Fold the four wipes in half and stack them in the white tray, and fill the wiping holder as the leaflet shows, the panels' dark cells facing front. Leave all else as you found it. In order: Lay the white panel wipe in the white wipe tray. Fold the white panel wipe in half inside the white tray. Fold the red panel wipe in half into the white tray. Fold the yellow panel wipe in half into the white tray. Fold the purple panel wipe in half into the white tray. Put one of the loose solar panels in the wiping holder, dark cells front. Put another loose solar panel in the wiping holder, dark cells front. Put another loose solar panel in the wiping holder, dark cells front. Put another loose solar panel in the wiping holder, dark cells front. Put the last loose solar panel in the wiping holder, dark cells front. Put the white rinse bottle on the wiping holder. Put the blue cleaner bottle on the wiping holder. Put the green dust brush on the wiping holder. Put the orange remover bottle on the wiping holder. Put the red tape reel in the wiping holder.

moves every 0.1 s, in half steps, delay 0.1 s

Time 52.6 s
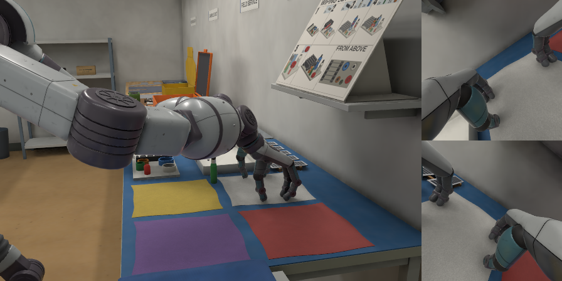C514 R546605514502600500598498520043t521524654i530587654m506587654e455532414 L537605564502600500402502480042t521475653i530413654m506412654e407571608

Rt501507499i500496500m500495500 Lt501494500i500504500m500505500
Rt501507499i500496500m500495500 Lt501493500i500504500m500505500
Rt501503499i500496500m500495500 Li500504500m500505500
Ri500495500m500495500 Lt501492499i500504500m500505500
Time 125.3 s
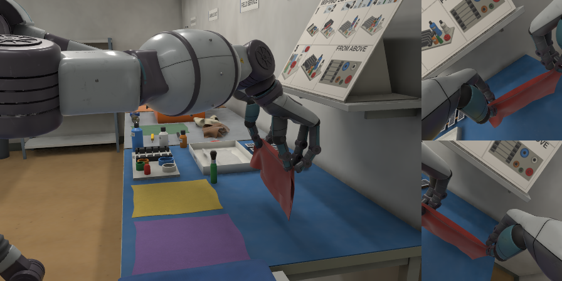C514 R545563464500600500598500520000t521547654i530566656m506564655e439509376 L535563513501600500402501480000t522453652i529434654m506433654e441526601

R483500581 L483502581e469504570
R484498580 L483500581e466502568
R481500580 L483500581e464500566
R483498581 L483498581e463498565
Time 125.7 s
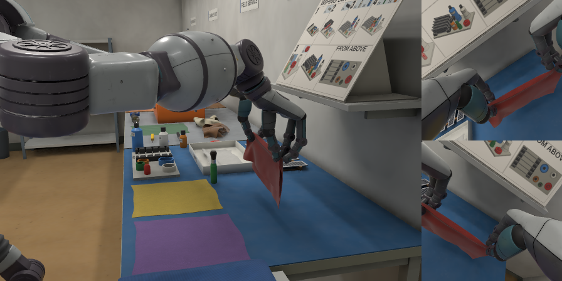C514 R542563481500600500598500520000t521547654i530566656m506564655e445511384 L532563530501600500402501480000t522453652i529434654m506433654e434526616

R481500580 L482500583e461498564
R484498580 L483500581e460498563
R483500579 L483500581e459496560
R483502579 L483502581e458496558
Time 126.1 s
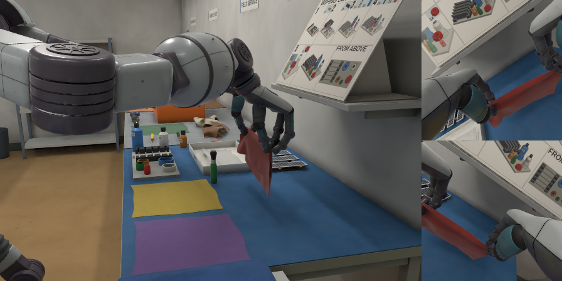C514 R538563498500600500598500520000t521547654i530566656m506564655e451513394 L528563547501600500402501480000t522453652i529434654m506433654e426526629

R483500579 L483500581e456494557
R483498579 L483498581
R483498579e529502557 L483498581499500502500
R483500579e527500558 L483498581
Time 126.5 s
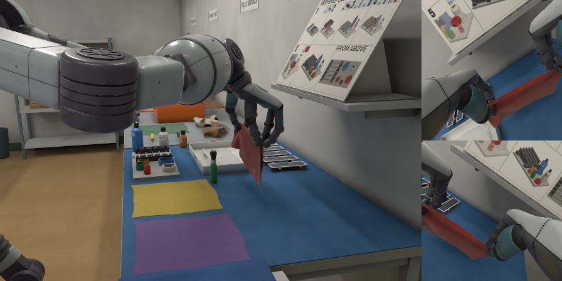C514 R535563515500600500598500520000t521547654i530566656m506564655e457514405 L525563564500600500402500480000t522453652i529434654m506433654e417525640

R483500579e526502560 L483500581
R483498579e524504563 L483500581
R483498579e522504564 L483500581
R483498579e521504566 L483498581
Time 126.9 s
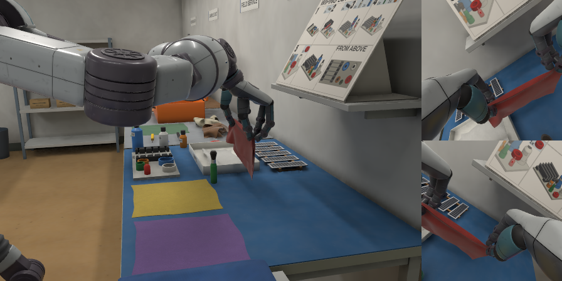C514 R531562530500600500598500520000t521547654i530566656m506564655e461514415 L521563579500600500402500480000t522453652i529434654m506433654e409523648

R483500579e520504568 L483500581
R484498580e517502568 L484498580
R483498579e516502569 L484498580
R481500577e513502570 L483500581
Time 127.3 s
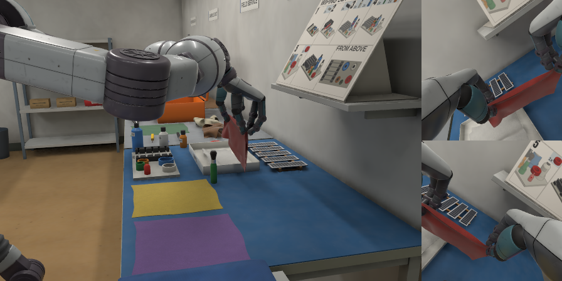C514 R528562547500600500598500520000t521547654i530566656m506564655e466515429 L518562595500600500402500480000t522453652i529434654m506433654e399521656

R480502579e512502571 L483500581
R484498574 L484498577
R483504569 L482502570
R484502561 L482502563
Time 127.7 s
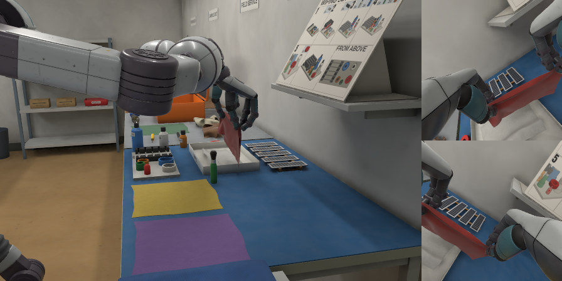C514 R524562563500600500598500520000t521547654i530566656m506564655e468515444 L514563612500600500402500480000t522453652i529434654m506433654e389518663

R480504556 L482502557
R480504553e502498548 L482506555
R480506553e501496550 L482506555e464484519
R483504553e500498551 L483504556
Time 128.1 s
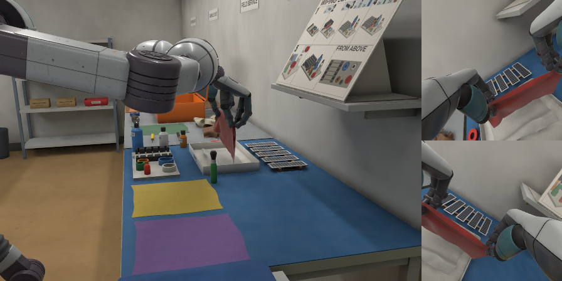C514 R520563576500600500598500520000t521547654i530566656m506564655e468516458 L510564626500600500402500480000t522453652i529434654m506433654e379515669

R482504555e497500552 L483502556
R483506553 L482506555
R483504553 L482504555
R485504544 L485504544
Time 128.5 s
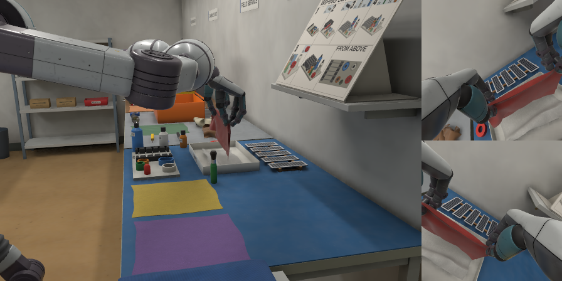C514 R517564587500600500598500520000t521547654i530566656m506564655e468516466 L507564636500600500402500480000t522453652i529434654m506433654e373513671

R489502530 L489502532
R494502513 L495500516
hold
hold
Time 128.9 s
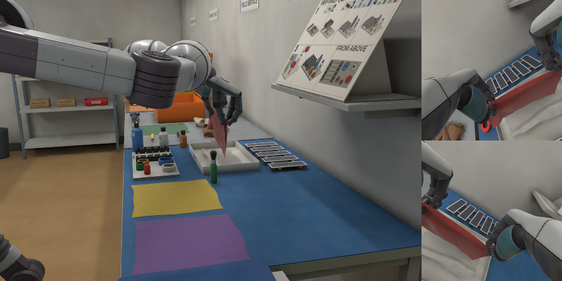C514 R515565592500600500598500520000t521547654i530566656m506564655e467517473 L505565642500600500402500480000t522453652i529434654m506433654e369512673

hold
hold
hold
hold
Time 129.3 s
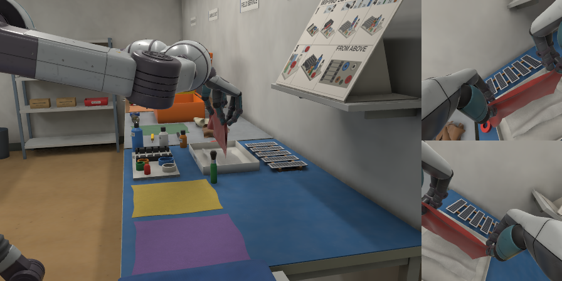C514 R515565592500600501598500520000t521547654i530566656m506564655e467517473 L505565641500600500402500480000t522453652i529434654m506433654e369512673

L500500500
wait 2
R496502499 L494504501
R487504497 L487508497
R477508494 L475514495
R468510492e502504488 L468518495
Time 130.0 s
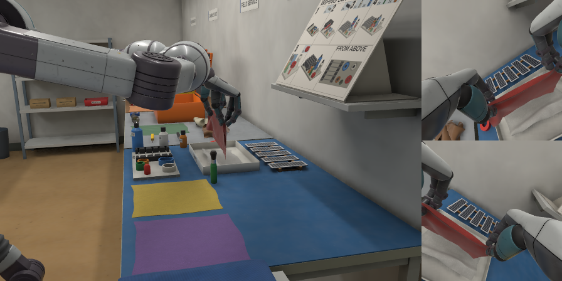C514 R513565592500600501598500520000t521547654i530566656m506564655e467517472 L503566641500600500402500480000t522453652i529434654m506433654e368512673

R464512491 L464524494
R464512491 L462524493
R465514492 L462524493
R465514492 L462524493
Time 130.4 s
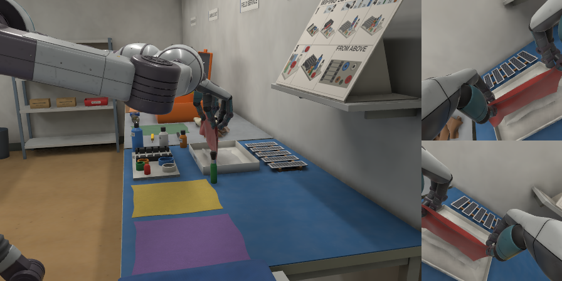C514 R505568590500600501598499520000t521547654i530566656m506564655e467519469 L495570640500600500402500480000t522453652i529434654m506433654e362512675

R469514493 L469524493
R478514495 L478522495
R490516497 L488522498
R500518500e499500502 L499520502
